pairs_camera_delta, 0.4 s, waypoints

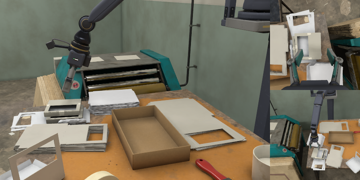R -237 -14 948, -36 89 27, -13 -33 93, 74. Camera 402, 0 -94 -34

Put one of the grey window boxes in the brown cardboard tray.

position x=-8 y=+16 z=+8 rotation rx=+0.0 ry=-0.2 rz=+0.6
